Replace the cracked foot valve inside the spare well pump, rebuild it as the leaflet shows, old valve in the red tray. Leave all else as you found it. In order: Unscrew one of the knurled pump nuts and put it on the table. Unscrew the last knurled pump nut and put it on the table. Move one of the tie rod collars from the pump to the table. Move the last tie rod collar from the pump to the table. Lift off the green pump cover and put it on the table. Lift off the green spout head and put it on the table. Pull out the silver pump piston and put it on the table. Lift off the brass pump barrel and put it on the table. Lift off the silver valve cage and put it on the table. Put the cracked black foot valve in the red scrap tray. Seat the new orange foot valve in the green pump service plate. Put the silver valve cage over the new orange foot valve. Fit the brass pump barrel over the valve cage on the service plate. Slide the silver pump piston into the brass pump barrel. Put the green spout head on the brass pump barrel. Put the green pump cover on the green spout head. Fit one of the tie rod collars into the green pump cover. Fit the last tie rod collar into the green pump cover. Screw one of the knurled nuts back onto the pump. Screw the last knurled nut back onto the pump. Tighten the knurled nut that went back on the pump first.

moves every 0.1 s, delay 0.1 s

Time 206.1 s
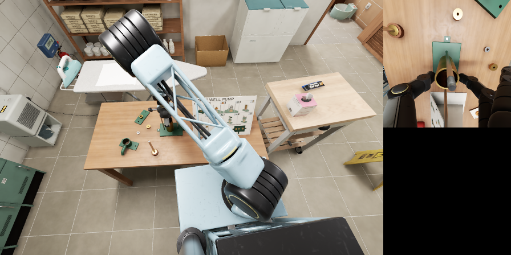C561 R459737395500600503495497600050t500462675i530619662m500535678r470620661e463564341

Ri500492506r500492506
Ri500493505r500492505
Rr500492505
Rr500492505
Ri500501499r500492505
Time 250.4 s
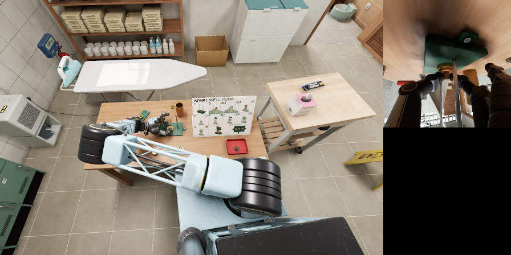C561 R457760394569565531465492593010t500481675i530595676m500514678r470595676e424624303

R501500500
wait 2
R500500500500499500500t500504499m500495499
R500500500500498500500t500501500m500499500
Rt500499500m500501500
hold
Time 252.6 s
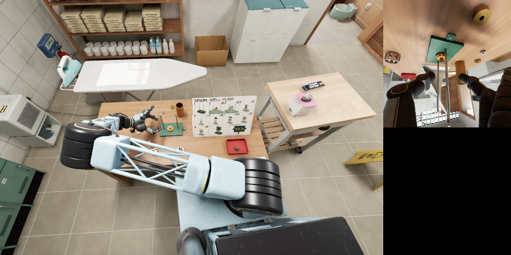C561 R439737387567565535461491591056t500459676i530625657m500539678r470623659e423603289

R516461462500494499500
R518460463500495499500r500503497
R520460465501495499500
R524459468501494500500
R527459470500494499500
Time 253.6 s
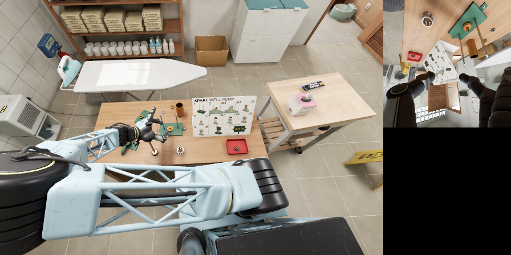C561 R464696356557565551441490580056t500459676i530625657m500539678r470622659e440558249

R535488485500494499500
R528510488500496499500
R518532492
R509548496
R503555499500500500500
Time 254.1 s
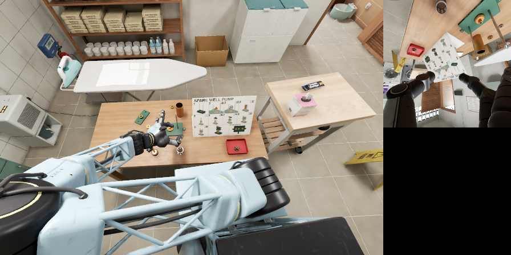C561 R478699350554564555435490575056t500459676i530625657m500539678r470622659e438565242

R501557500
R500556500
R499556500
R500556500
R500555500
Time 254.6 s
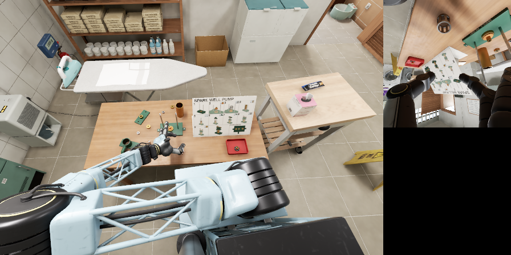C561 R479728350554564555435490576056t500459676i530625657m500539678r470622659e426594245

R500555500
R500550500
R500537500
R500523499500499501500
R500512500
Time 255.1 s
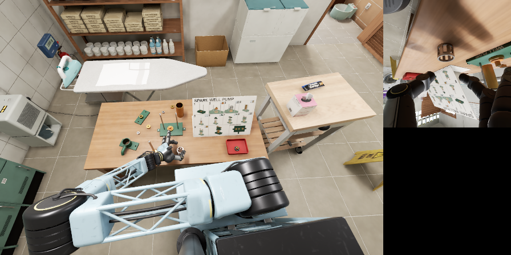C561 R479753350554564555435490576056t500459676i530625657m500539678r470622659e422615246

R500506500
hold
hold
hold
R500500500
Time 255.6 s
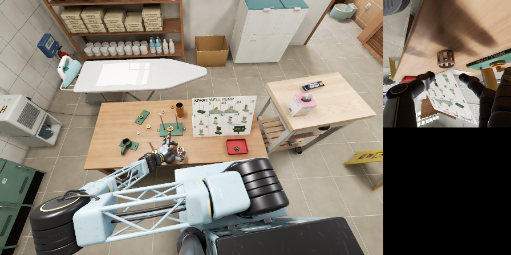C561 R479755350553564555435489575056t500459676i530625657m500539678r470622659e421617246

hold
hold
R500508500
R500517500
R500519500
R499515500t500501500m500498500r500502498
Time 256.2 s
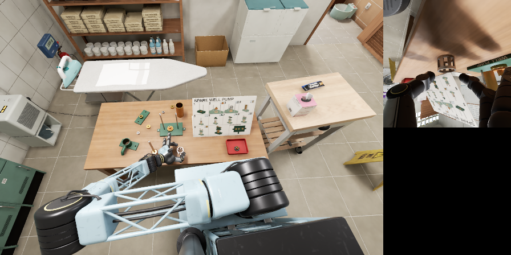C561 R479760350553564555435489575056t500459676i530625657m500539678r470622659e421622247

R500509500t500505500m500495500
R500505500t500508500m500491500
Rt500511500m500490500r500503497
Rt500503500m500495499r500503497
Rt500506499i500496503m500490497r500499500
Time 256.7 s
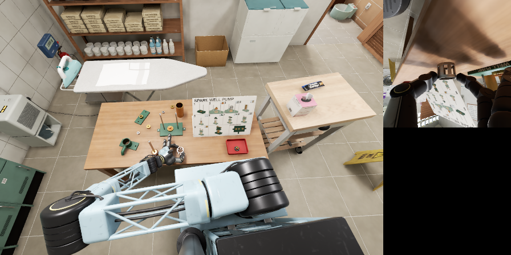C561 R478763350553564555435489575043t500466676i530625657m500532679r470621660e421624247

Rt500510497i500492506m500483494r500496503
R501497500i500492506m500483495r500494505
R501484500t500512496i500492506m500482495r500495504
R500467500t500512497i500492506r500496503
R499454501i500492505r500496502
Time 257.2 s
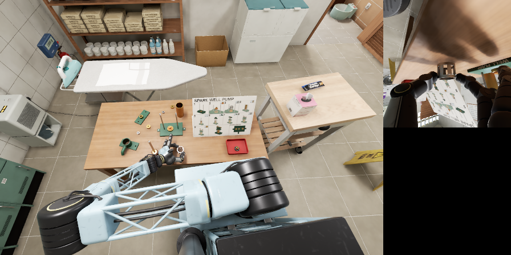C561 R479757350553564555435489575040t500467676i530613666m500530677r470612668e422618246

R498448503i500492505r500497502
R495445508500501499500i500492505r500498501
R492446511500502499500i500492505r500495503
R489448516500505500500i500492505r500496503
R486451520500507500500i500493504r500496502
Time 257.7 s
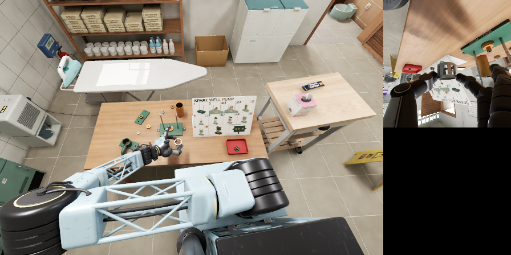C561 R475729354554565554437489577040t500467676i530601674m500530677r470606672e425591250

R483453525500508499500
R481455527501509499500i500498501r500501499
R480456529501509499500r500498501
R479458530500508499500r500496502
R479459532500508500500
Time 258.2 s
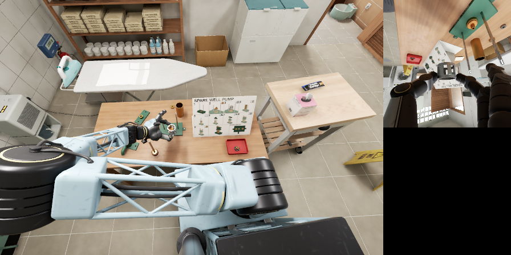C561 R465706368562564545449490585040t500467676i530597676m500530677r470602673e432571265

R480462534501509500500
R484471541501509499500i500499500m500483496r500497501
R489483548500508499500
R494502546500507500500i500499500r500497501
R497519538500506500500i500499500r500497501
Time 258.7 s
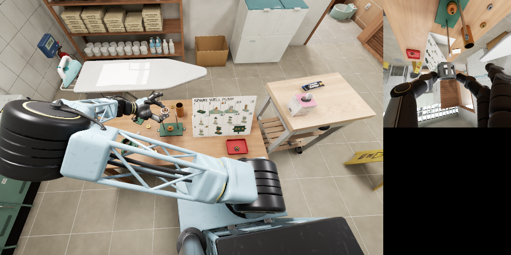C561 R458695388568564535462490592040t500467676i530596676m500530678r470597675e434569284

R499537522
R499549509
R500555501
R500555499
R501555500
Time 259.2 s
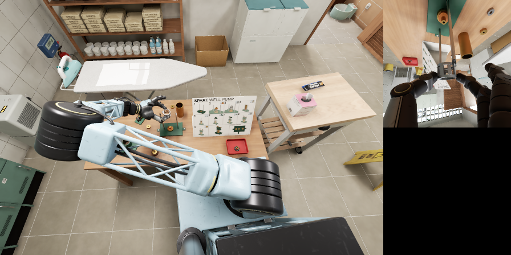C561 R458718394570564533465490593040t500467676i530595676m500530678r470595676e427590295

R500555500
R500555499
R500552499
R501541500
R500526501
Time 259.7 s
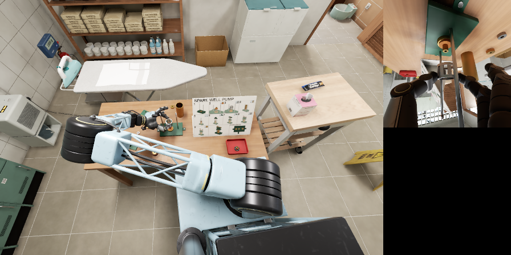C561 R458745394570563533465490593040t500467676i530595676m500530678r470595676e424611299

R500513500
R500507499
R500503500
R500501500
hold
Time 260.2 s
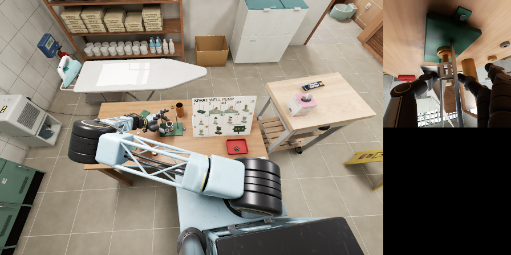C561 R458749394569564533465490593040t500467676i530595676m500530678r470595676e424614300

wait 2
R500501500
R500503500501500499500
R500505499
R500506499501500499500
R500506500
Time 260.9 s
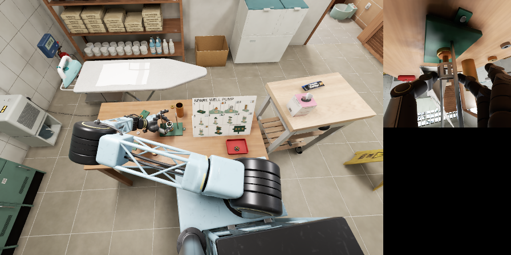C561 R458751394570563534465489593040t500467676i530595676m500530678r470595676e424617300

R500506500500500499500
R500506500
R501506500
R501506500
R500506500
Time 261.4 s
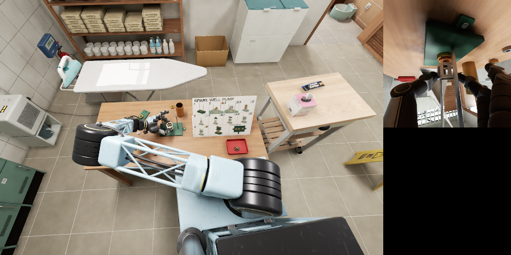C561 R458754394571562534465490593040t500467676i530595676m500530678r470595676e424620300

R500506500
R500505500
R500505500
R500506499
R501505499
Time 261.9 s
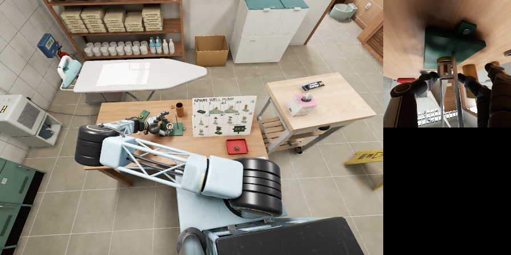C561 R458757394571562534465490593040t500467676i530595676m500530678r470595676e424623301

R501503500
R500500500
hold
hold
R501500500
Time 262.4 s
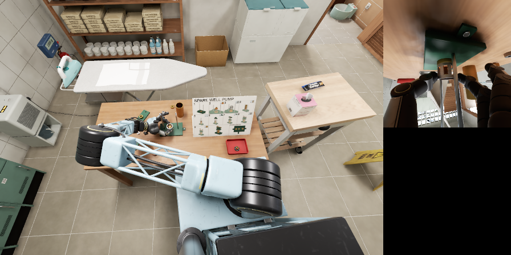C561 R458757394571562534465490593040t500467676i530595676m500531678r470595676e424623301

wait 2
R501500500500499500500t500506499m500491498
Rt500501500m500499500
Rt500499500m500501500
R500500500
Rt500499500
Rt500499500m500501500
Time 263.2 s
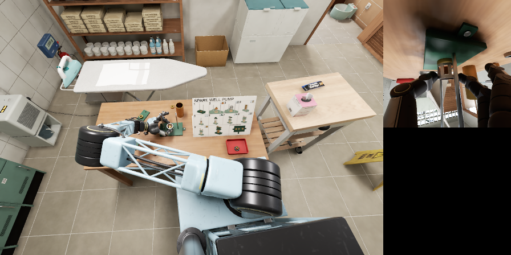C561 R458757394571562534464490593044t500465676i530595676m500533678r470595676e424623301

Rt500495500i500502499m500505500r500502499
Rt500492500i500515492m500508500r500515492
Rt500494500i500517491m500505500r500517491
Ri500516490r500516490
R499498500i500515489r500515489
R489490499t500496500i500513490m500504500r500513490
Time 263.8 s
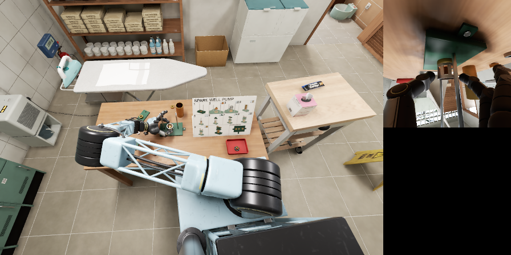C561 R458757394571562534464490593057t500459676i530612666m500539678r470612666e424623300

R476481499t500495500m500505500
R465472498i500505496r500505496
R460467498
R464461499
R471456499
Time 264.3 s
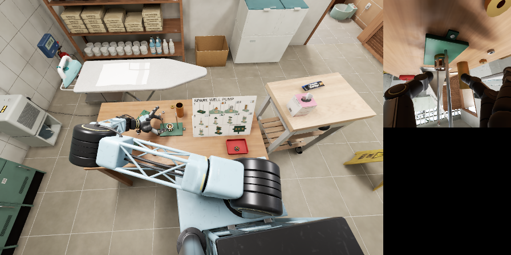C561 R443745393570562534464490593066t500455676i530624657m500544678r470624657e423614298

R484450500
R493447500
R499449505
R501454510
R502467516499501502500
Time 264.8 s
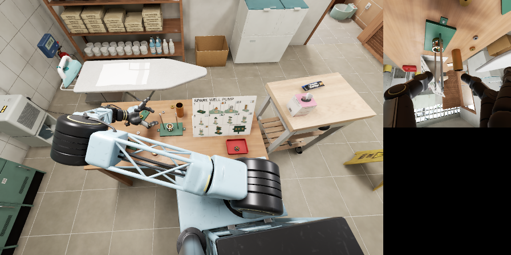C561 R436720395570563535464490593066t500454676i530624657m500544678r470624657e426595295

R502480521498502506500
R502492531497503511500
R503500541496504515500
R505509547495505517500
R507513549494505518500
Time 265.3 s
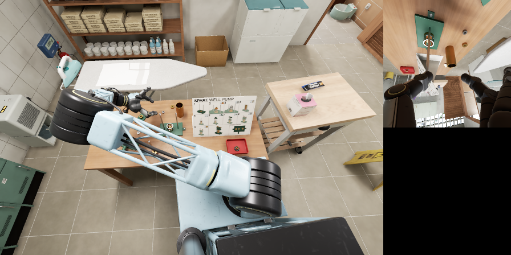C561 R437713409560575528470489595066t500454676i530624657m500544678r470624657e435586313

R513516545494505518500
R520516539495505519500
R528516529495505519500
R535516521495505519500
R543517512494505519500e545476541
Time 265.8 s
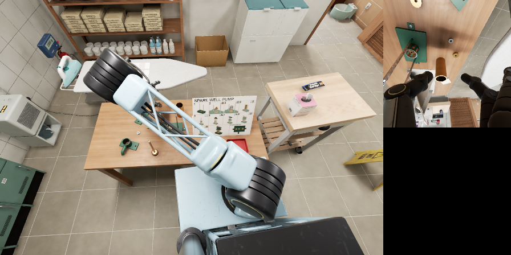C561 R446722429536592515482491598066t500454676i530624657m500544678r470624657e453579340

R549516505494505519500e544477535
R553516500495505519500e544479533
R554516498495505518500e548482534
R544513498496504514500e545487531
R530509498497502509500
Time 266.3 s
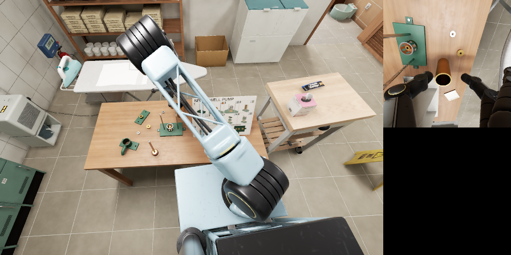C561 R470730430507600505493496600066t500454676i530624657m500544678r470624657e475570356

R515504499498501505500
R508502499499501503500
R504502500
hold
hold
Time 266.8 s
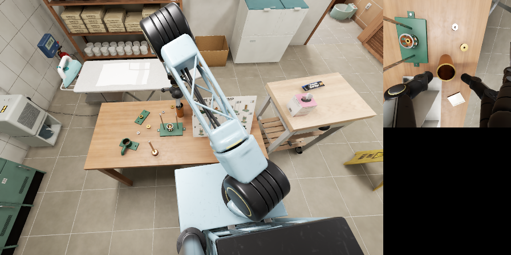C561 R476732430500600503495497600066t500454676i530624657m500544678r470624657e482568361

hold
hold
R501509499
R502518498
R502521499
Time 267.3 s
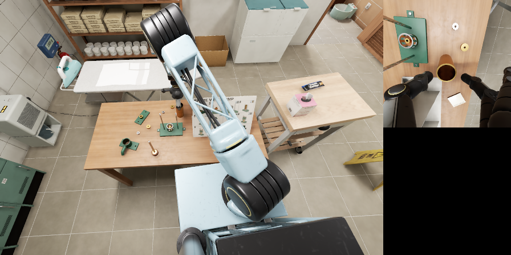C561 R477736429500600503495497600066t500454676i530624657m500544678r470624657e482571362

R501516500t500502500m500498500
R500509500t500505500m500494500
R500505500t500509500m500491500
Rt500511500m500489500
Rt500501500m500498499
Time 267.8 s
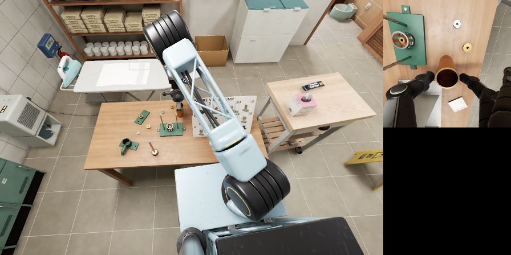C561 R477741430500600503495497600053t500461676i530624657m500537679r470624657e482574364

Rt500507499i500498502m500487497r500498502
Rt500518495i500493506m500471490r500493506
Rt500528491m500457483
Ri500492506r500492506
Rt500529490i500492506m500456482r500492506
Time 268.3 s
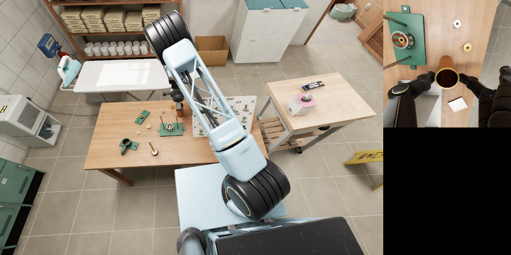C561 R477741430500600503495497600049t500462675i530617663m500535677r470617663e482574364

Ri500492506r500492506
Ri500492505r500492505
Ri500492505r500492505
Ri500492505r500492505
Ri500492505r500492505
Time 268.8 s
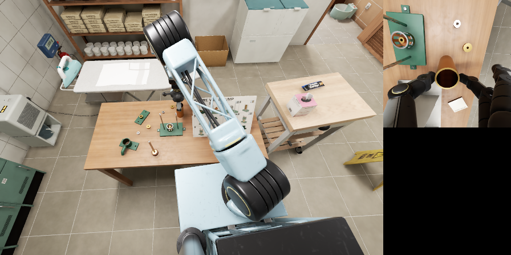C561 R477741429500600503495497600049t500463675i530605671m500535677r470605671e482574364

hold
R500498499
hold
R499498500
hold
hold
